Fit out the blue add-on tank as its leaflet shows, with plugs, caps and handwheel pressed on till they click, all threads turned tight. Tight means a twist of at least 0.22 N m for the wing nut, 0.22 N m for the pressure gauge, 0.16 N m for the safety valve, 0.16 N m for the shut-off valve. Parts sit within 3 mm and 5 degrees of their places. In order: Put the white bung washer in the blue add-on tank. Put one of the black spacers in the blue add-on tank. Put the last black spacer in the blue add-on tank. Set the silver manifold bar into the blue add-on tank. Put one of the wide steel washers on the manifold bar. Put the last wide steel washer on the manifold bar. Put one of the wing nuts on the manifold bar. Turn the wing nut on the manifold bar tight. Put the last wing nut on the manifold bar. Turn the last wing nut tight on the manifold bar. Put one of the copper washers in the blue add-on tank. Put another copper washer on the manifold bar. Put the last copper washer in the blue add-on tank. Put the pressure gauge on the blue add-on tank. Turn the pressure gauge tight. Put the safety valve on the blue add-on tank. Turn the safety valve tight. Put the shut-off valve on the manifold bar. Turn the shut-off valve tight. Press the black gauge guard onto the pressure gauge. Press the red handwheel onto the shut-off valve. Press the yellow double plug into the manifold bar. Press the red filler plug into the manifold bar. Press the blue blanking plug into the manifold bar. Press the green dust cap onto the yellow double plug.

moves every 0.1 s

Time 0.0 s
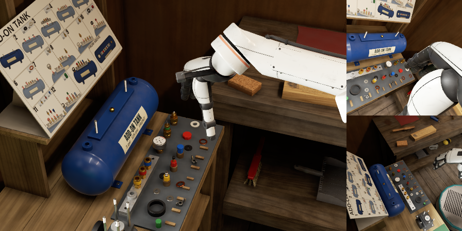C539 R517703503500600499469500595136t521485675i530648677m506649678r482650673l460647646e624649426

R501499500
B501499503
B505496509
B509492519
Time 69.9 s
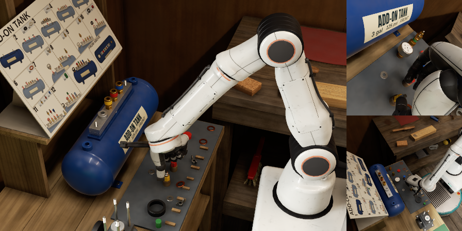C539 R494798549501600499504501600018t524539655i524595656m509562606r486557594l470556584e564655509

R489511507501470501500
R489513507501470501500
R488513505501472502500
R490512503500478502500
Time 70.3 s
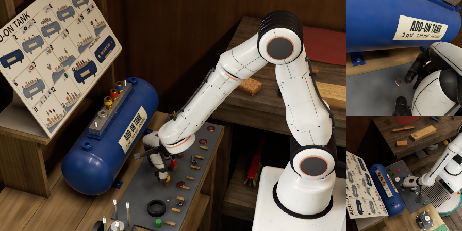C539 R488804552501600500461500592018t524539655i524595656m509562606r486557594l470556584e564655512

R493509502500486501500
R497505501500493501500
R499501500
hold
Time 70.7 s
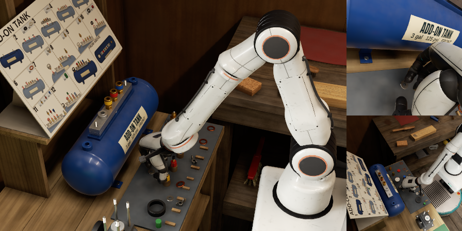C539 R487806553501600499452501588018t524539655i524595656m509562606r486557594l470556584e563655514

R500499499501500501500
hold
hold
R501489500
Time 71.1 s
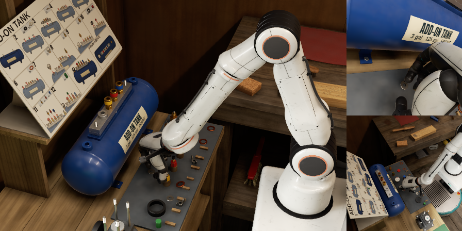C539 R487806553500600500452500588018t524539655i524595656m509562606r486557594l470556584e563655513

R501476500
R503460500
R505451500
R508447501499496501500
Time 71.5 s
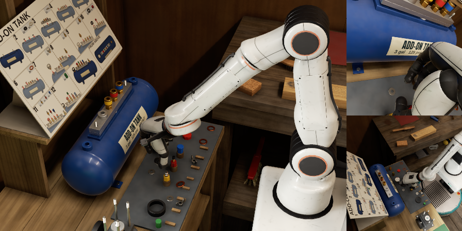C539 R488787553499600500451499587018t524539655i524595656m509562606r486557594l470556584e578651510

R512450502497493503500
R514458503496491504500
R514466504496490504500
R513475504497491503500
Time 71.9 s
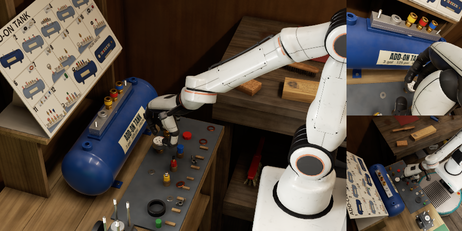C539 R493770555493600495440500580018t524539655i524595656m509562606r486557594l470556584e601649504

R511481503497492503500
R511485502497493503500
R512488503497494503500
R513490503497495502500
